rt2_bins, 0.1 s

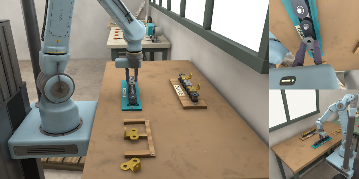R 358 110 69, 1 1 -100, 100 1 1, 23. Camera 316 -816 422, 4 92 -40, 100 -5 0

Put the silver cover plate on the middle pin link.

0 128 128 127 128 128 128 208
